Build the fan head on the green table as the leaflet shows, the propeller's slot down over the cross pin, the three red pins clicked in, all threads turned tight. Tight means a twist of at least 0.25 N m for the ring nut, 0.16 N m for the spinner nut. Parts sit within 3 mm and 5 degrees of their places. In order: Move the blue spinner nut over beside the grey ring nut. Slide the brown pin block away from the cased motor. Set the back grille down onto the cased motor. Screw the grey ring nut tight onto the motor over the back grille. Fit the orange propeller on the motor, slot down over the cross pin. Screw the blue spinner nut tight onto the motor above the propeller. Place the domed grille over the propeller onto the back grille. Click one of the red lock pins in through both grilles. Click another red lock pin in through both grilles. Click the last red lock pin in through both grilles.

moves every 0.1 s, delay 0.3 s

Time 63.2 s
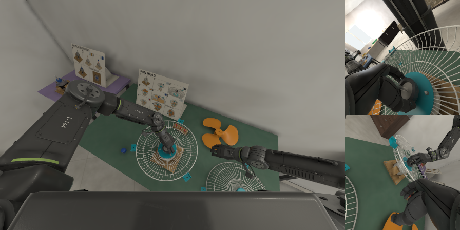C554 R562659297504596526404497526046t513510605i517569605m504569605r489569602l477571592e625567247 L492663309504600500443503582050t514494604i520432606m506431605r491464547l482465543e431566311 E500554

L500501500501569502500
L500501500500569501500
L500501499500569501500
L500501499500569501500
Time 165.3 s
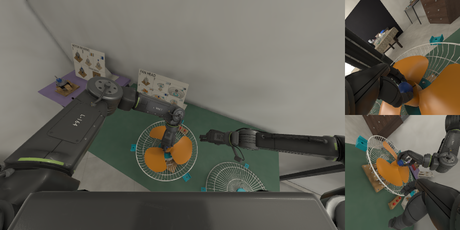C554 R547644311498596529404490526064t513501605i519577606m506578606r492534556l482533550e622561263 L491651309500600499538501593022t518478604i520444605m505444605r491464547l482465543e446564313 E500554

L499498500500501499500i500499500
L499488500t498502500i500499500m500498500
L498477500502498500500t498502500i500498500m500498500e496480503
L497472503505490498500t498506500i500495500m500494500r500501501l500500501e486472503
L495474507508480496500t496510500i500489500m500489499e473472501
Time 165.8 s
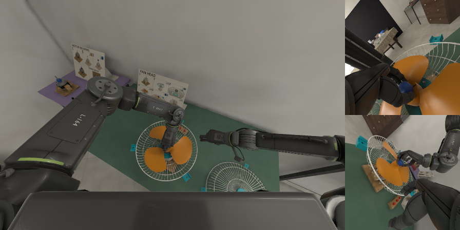C554 R547644311498596529404490526064t513501605i519577606m506578606r492534556l482533550e622561263 L491650309501600499538501592026t520480604i520441605m505442606r491464547l482465543e446564313 E500554

L493479510509471493500t496509500i500492500m500491499r500502505l500501503
L493484513510467491500t496505500r500501504l501502505
L492487516509465490500m500499500
L492489518508465490500t498500500r500499503l500500503
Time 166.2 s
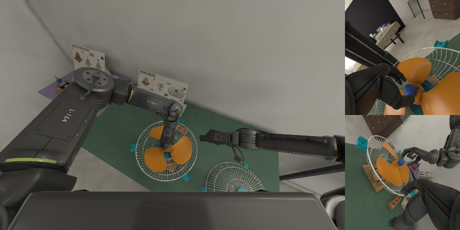C554 R547644311498596529404490526064t513501605i519577606m506578606r492534556l482533550e622561263 L490643311503600505526494596041t517487604i520434606m505434605r491465548l481465543e441557314 E500554

L492490520507464489500r500499503l500500501
L492491521505464489500l500500501
L492492523504464488500r500500502l500500501
L492493524503464488500
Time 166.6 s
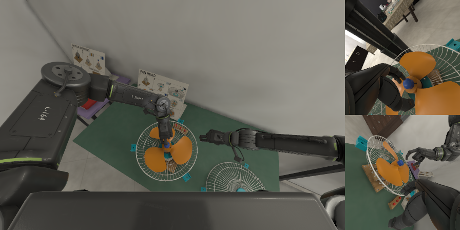C554 R547644311498596529404490526064t513501605i519577606m506578606r492534556l482533550e622561263 L489639317509598518487484598046t513490604i520432605m505431605r491466553l482467548e428552312 E500554

L492493525502464488500r500501501
L493493525501464488500l501500501
L493493526500464488500
L493493527500464488500
